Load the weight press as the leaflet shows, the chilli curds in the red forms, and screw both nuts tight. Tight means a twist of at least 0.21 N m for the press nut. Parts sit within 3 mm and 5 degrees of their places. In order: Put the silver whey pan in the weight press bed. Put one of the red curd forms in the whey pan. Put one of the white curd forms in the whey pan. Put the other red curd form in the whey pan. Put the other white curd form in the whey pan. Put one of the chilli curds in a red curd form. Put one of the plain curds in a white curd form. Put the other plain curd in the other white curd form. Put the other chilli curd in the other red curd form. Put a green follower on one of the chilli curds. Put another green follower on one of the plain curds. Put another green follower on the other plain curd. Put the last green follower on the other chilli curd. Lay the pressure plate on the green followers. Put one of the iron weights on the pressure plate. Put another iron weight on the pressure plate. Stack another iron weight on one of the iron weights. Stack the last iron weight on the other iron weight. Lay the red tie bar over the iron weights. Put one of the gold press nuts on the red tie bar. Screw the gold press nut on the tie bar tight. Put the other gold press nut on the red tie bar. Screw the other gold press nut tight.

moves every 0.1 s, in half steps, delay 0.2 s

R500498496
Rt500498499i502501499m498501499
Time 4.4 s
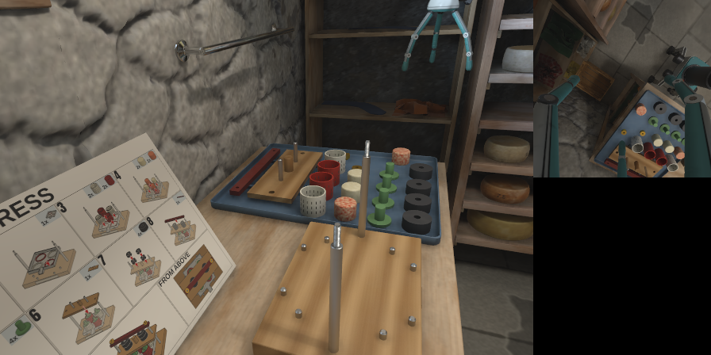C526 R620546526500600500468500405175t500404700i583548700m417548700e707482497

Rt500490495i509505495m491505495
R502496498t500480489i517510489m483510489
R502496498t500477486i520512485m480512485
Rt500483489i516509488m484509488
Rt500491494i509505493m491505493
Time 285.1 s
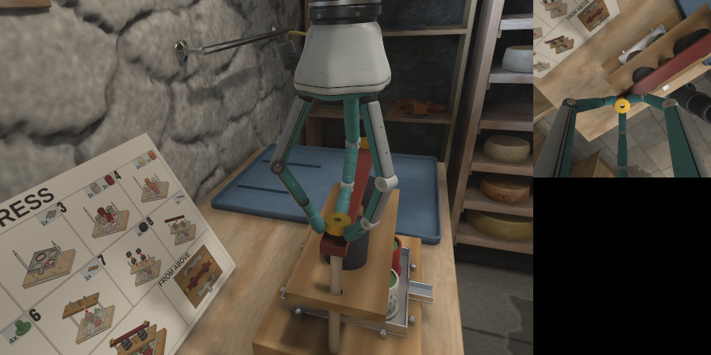C526 R513555334500600500599500484022t500483698i516507699m485510699e561481413

R502496498500652502500e504482498
R502496498500652502500
R502496498498652500500e504476496
R500496498498652500500
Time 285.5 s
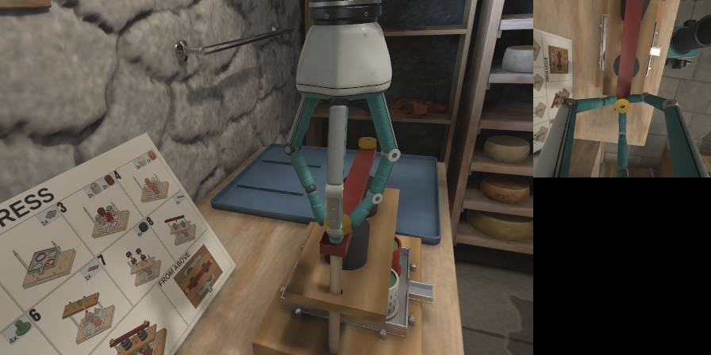C526 R513555334500600501555501416022t500483698i516508699m485510699e562478413

R500496498498652500500i474490490m522484490
R500496498500652500500e506476492
R500496498500652500500
R500496498500652500500
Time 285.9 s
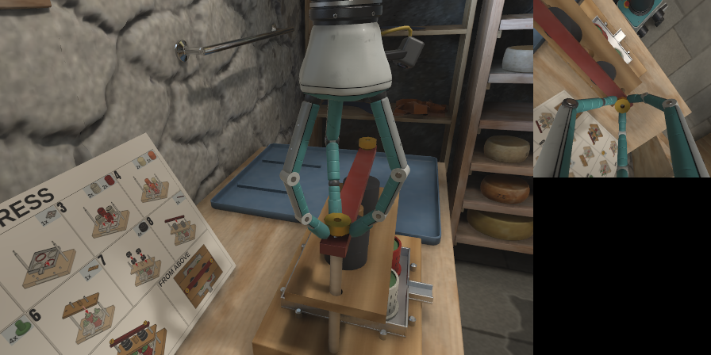C526 R513555334500600500475500403022t500483698i516508699m484509699e562475412

R500496500500652502500e507472490
R500496500500652502500i474491490
R500496500500652502500e511464487
R500496500500652500500
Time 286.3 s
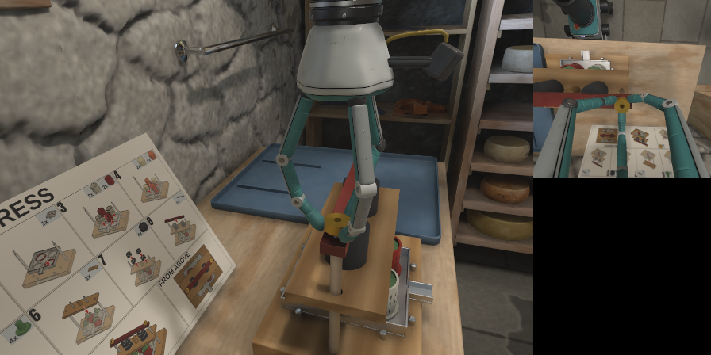C526 R513555334500600500412500453022t500483698i515508699m484509699e563470411

R500496500500652500500
R500496502500652500500e511468483
R500496502500652500500
R502496502500652502500e515462479
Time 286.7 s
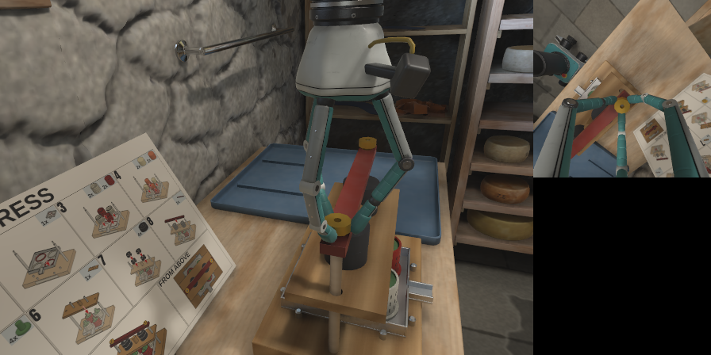C526 R513555334500600500406500534022t500483698i515508699m484509699e565466408

R502496502500652502500
R502496502500652502500e518462473
R502496502500626500500
R502496502500582500500m524486490
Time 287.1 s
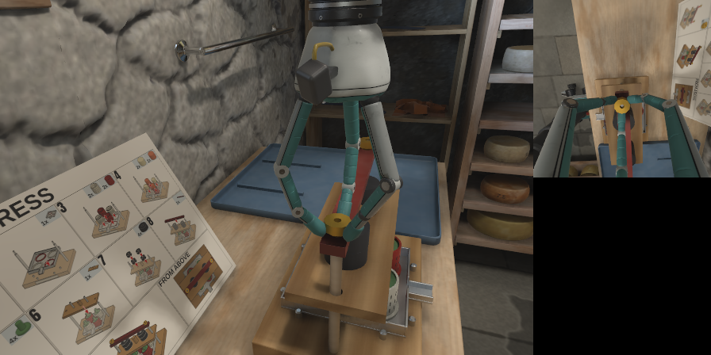C526 R513555334500600501461499592022t500483698i515508699m483508699e568460405

hold
hold
R504496500
hold
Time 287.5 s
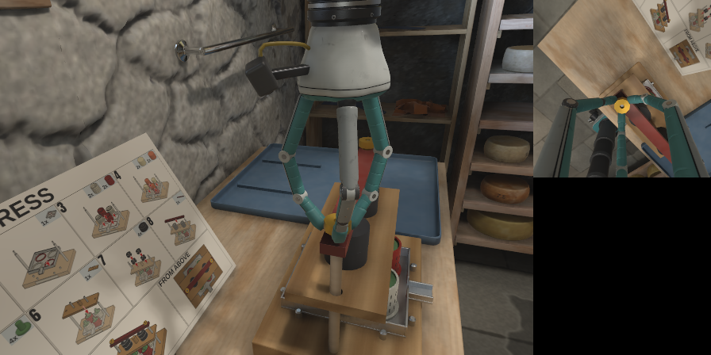C526 R512555334500600501506499600022t500483698i515508699m483509699e569457403

hold
hold
Rm525486489
hold
R506494502
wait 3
R506494502500498500500t500508498i487495496m513493496
R506494502500488500500t500499500i499500500m500500501
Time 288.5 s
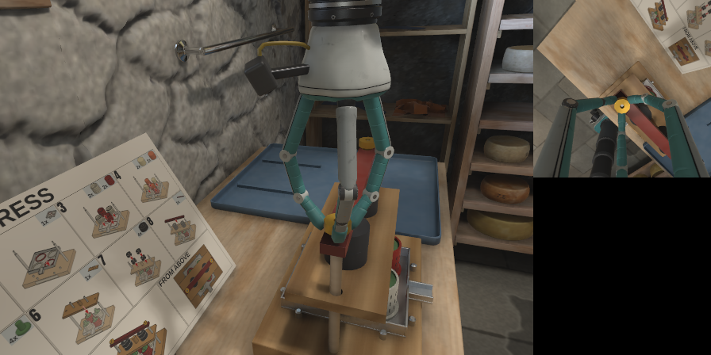C526 R513555334500600501507499600022t500483698i515509699m484509699e569457403

R506494502500450500500i501500500m499500500e493512510
R506494502500408500500t500499500i501501500m499501500
R504496502500374500500t500499499i501501499m499501499e485532523
R502498502500360500500t500498499i501501499m498502499
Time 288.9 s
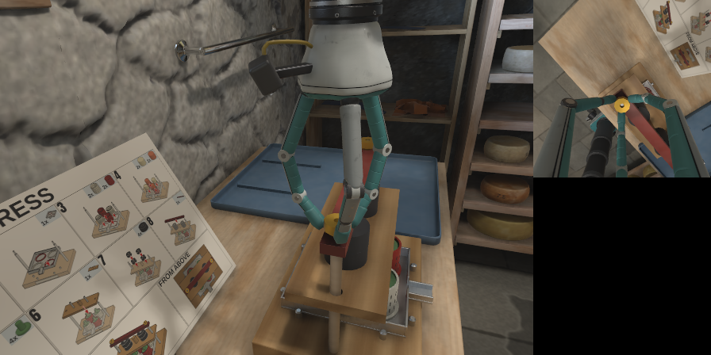C526 R513554334500600501486499599027t500480699i517510699m482509699e568458404

R502498500500354500500t500495500i505503500m496503500e483538521
R502498498500352500500t500495501i506503500
R502498500500352500500i504502501m497502501e485536515
R502498500500352500500
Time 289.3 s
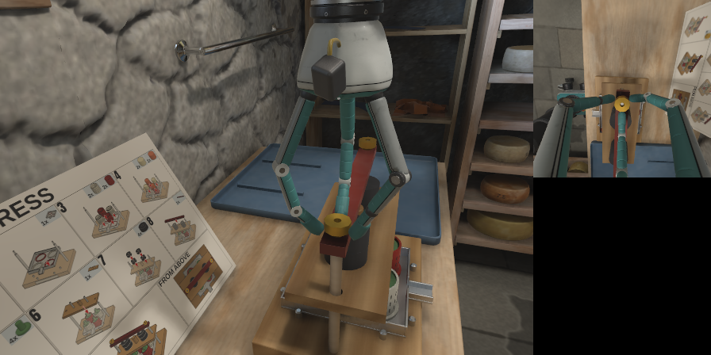C526 R513554334499600500420499560036t500476698i521513699m479512699e566463408

R502498500502352500500
R502498500502352500500t500499501e489534509
R504498498502352500500
R502498500502352500500e494526508
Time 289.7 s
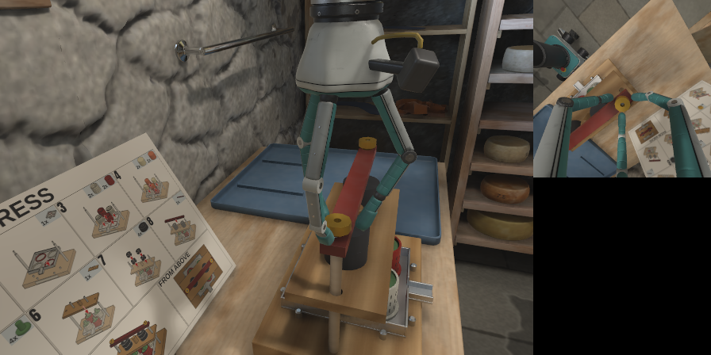C526 R513554334499600500401499483040t500474699i523514700m478513700e564469411

R502498498500352498500
R502498500500352500500
R502498498500352500500e494526506
R502498500502352500500
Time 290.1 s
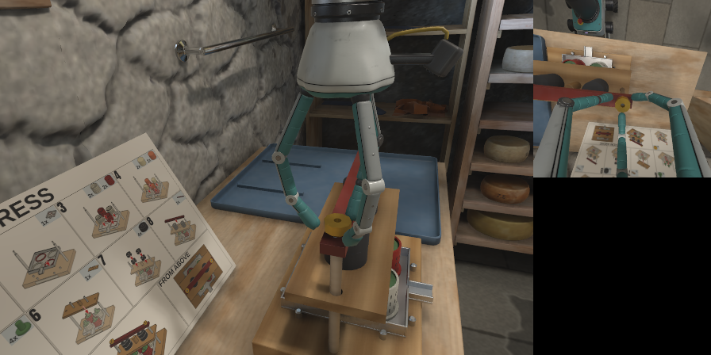C526 R513554334500600500444500417040t500473700i523514700m478513700e563474412

R502498500502352500500
R502498498502352500500e496524502
R502498498500352500500
R502498498500352500500e498518504
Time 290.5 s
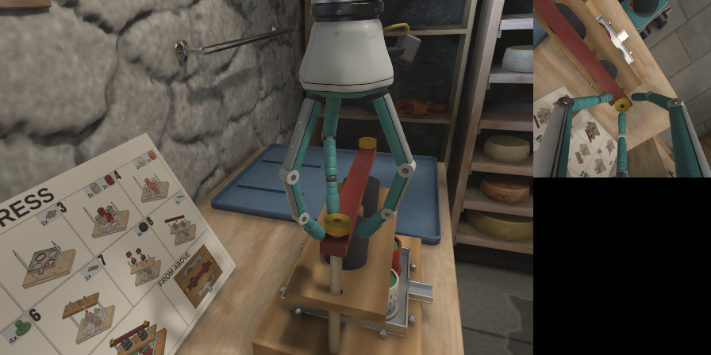C526 R513554334500600500522500402040t500473700i523514700m478513700e562478413

R502500500500352500500
R502498500502352500500e498512498
R502498500502352500500
R502498498502352500500
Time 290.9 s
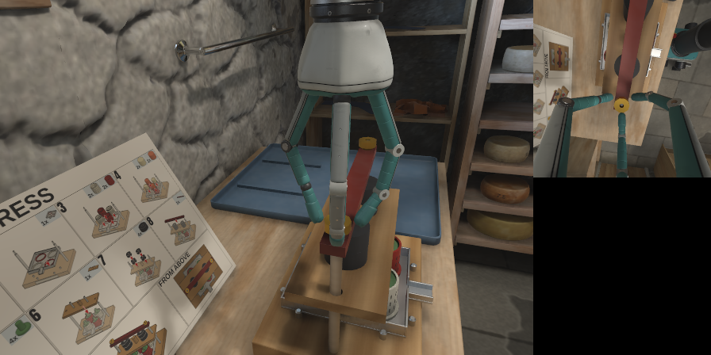C526 R513554335500600500586500449040t500473700i523514700m478513700e561481413

R502498498500352500500e498514500
R502498498500352500500t500504500i497498500m503499500
R502498498500352500500t500509500i492495500m508496500
R502498498500360500500t500512500i489494500m510494500e496514502
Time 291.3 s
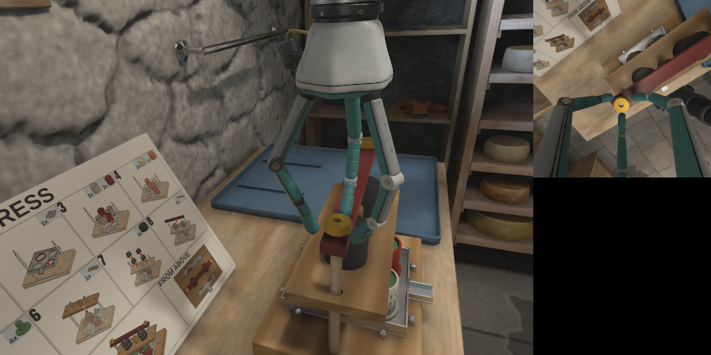C526 R513554335500600500596500527039t500474700i522513700m478512700e561483413

R502498498500394500500t500506498i493496498m507496498
R502498500500444500500t500512495i486491494m514492494
R504500500500516500500t500519492i478486489m524487489
R504498500500580502500t500521492i476485489m525486489e500492500
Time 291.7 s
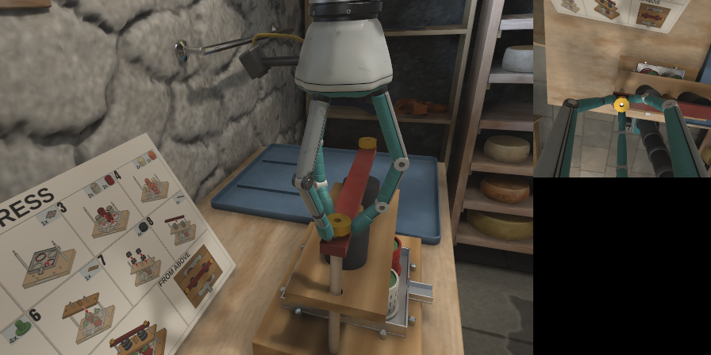C526 R513554334500600500562500579024t500481699i516510699m484509699e561484413

R504498498500624502500t500520493
R504496500500644500500i476488490m523485490
R502496500500650500500i475488490e502486496
R502496500498650500500m523484490
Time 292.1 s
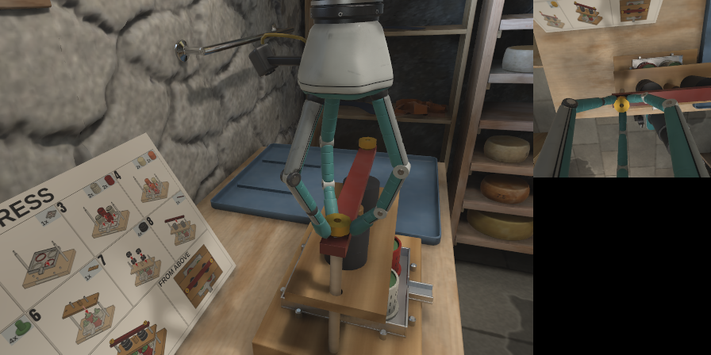C526 R513554334499600500593500537023t500482698i516508699m486510699e561483413

R502496500500650500500e504480498
R502496500500652500500
R502496500500652500500
R502498500500652500500e502482494
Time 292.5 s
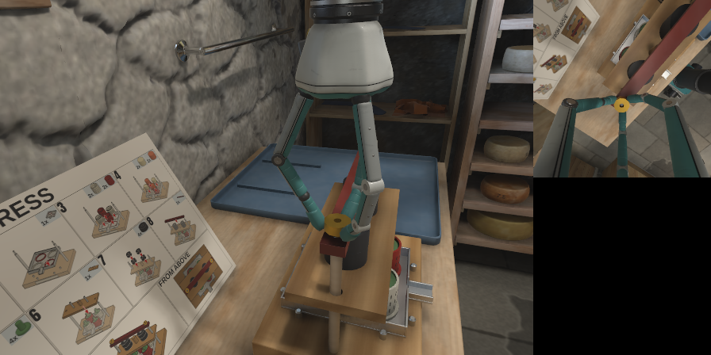C526 R513554334500600500590500457023t500482698i515508699m485510699e561481413

R502498500500652502500
R502496500500652502500
R502496500500652500500t500518494i475489490m523483489e504482496
R502498500500652500500
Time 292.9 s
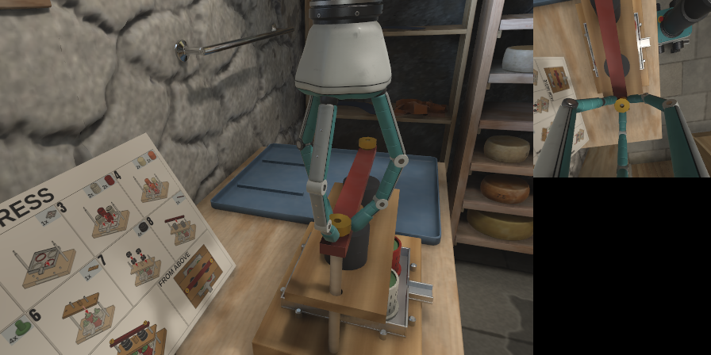C526 R513555334500600500529501404023t500483698i516508699m485510699e562478413

R502496500500652500500e506478494
R502496500500652500500
R502496500500652502500e508470494
R502498502500652502500
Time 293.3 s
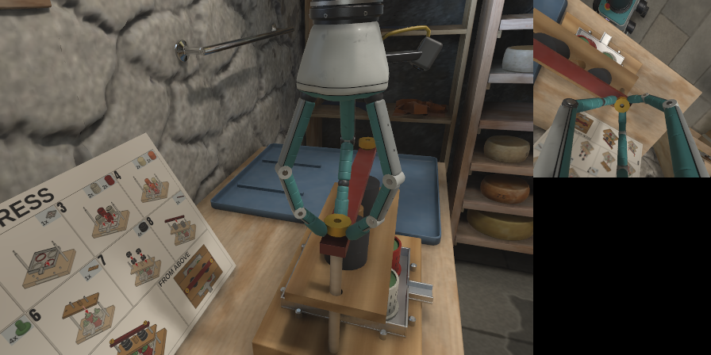C526 R513555334500600501449500414023t500483698i515509699m485509699e562475412

R502496502500652502500e509468490
R504498502498652500500
R504496502498652500500e509468488
R504498502498652500500
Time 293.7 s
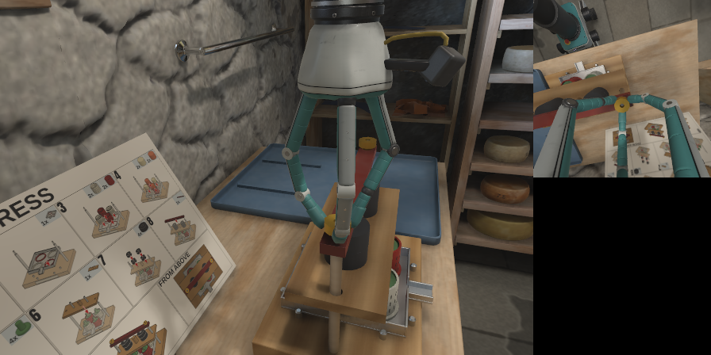C526 R513555334499600500402500480023t500483698i515509699m485509699e564470411

R504498502500650500500e511466481
R504498502500650500500
R504496502500652500500e513466479
R504496502500652500500
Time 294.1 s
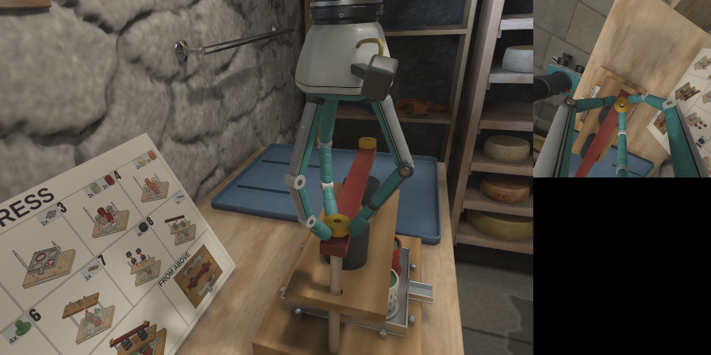C526 R513555334500600500419500558023t500482698i515509699m485509699e565464408

R504496500500652500500e518464475
R506498500500644500500i474489489m523482489
R506498500500606500500
hold
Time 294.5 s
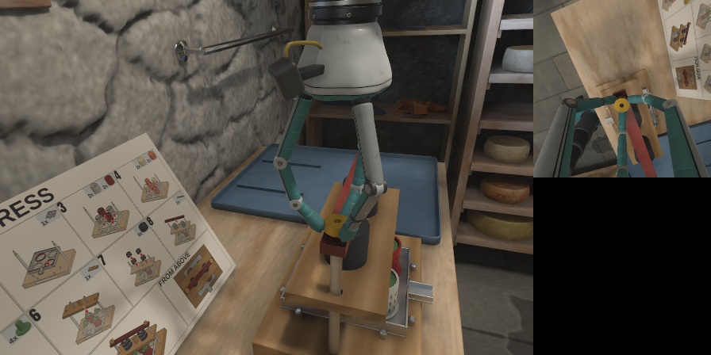C526 R513555334500600501488499599023t500482698i515509699m485509699e568459405

R504496500500524500500
Ri476487490
Ri478485490m523483489
Rt500512497i486489494m515487493
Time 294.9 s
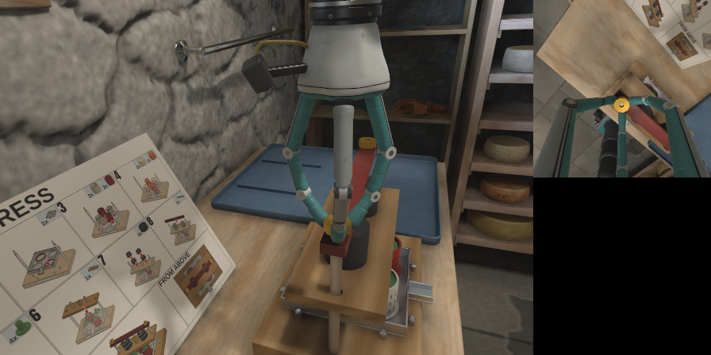C526 R513555334500600501515499599022t500482698i513511699m485509699e569457403

Rt500506498i493495497m508493497
R504498500500496500500t500501500i499500500m501500500
R504498498500470500500t500500499i500501500m499501500
R504498498500426500500t500499500i500501500m499501500e493518516
R504500500500386500500t500499500i501501500m498501500
R504498500500364500500t500498500i502500500m498501500e485534523
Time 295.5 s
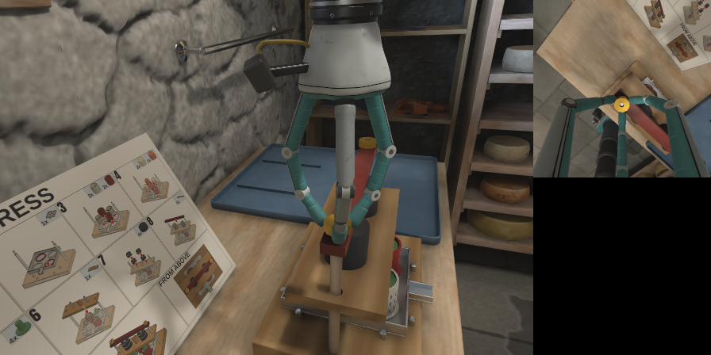C526 R513555334500600501501499600027t500480699i516513699m483510699e568458404

R502498500500354500500t500495500i506501500m495503500
R502498500500352500500i506500500e485536519
R502500500500350500500
R502498500500350500500m498501500e487534515
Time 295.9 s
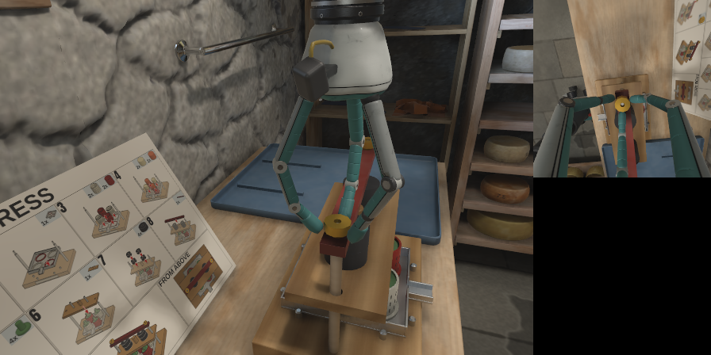C526 R513555334500600500431499573037t500475699i521514699m479512699e566464408

R502498500500350500500
R502498500500350500500
R502498498502350500500e492532508
R502498498502350500500
